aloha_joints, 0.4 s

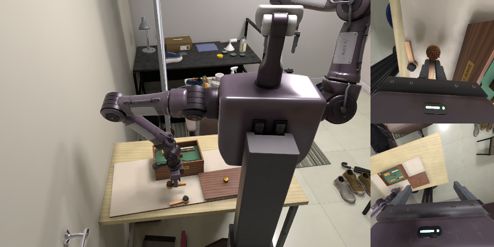R joints 159 8 -139 83 -77 70 141, 476 -121 1457, 0 0 -100, 0 -100 0, 110. L joints 35 85 -104 120 -25 -31 -151, 173 339 878, 0 -1 -100, 97 23 0, 15. Torso joints 921. Base. Camera -655 174 1878, 80 10 -60, 10 -99 -3
[0.616, 1.486, -1.811, 2.093, -0.439, -0.546, -2.643, 0.13, 2.776, 0.140, -2.426, 1.454, -1.351, 1.221, 2.460, 1.00, 0.921, 0.000, 0.000, 0.000]

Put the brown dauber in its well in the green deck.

[0.767, 1.616, -1.631, 2.169, -0.785, -0.416, -2.519, 0.00, 2.774, 0.138, -2.428, 1.450, -1.350, 1.223, 2.458, 1.00, 0.920, 0.000, 0.000, 0.000]
